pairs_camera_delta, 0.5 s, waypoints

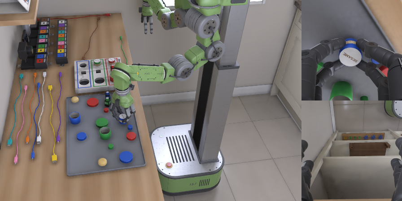R -27 -489 2311, -3 75 66, 17 65 -74, 126, tips 18 -74 147, 18 74 147, -18 74 147, -18 -74 147. L -125 76 1603, -2 75 66, 87 34 -36, 14, tips 18 13 146, 18 -17 147, -18 -18 146, -18 14 147. Base. Camera 1157, 3 -75 -66

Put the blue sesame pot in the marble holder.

R: position x=+0 y=+0 z=+0 | L: position x=-24 y=-58 z=-9 rotation rx=-0.1 ry=+6.5 rz=+5.6 grip=-14 thumb thumb_x=+0 thumb_y=-10 thumb_z=-4 index index_x=+0 index_y=+12 index_z=-4 middle middle_x=+0 middle_y=+13 middle_z=-4 ring ring_x=+0 ring_y=-11 ring_z=-4 | base forward=+0 left=+0 turn_left=+0.0
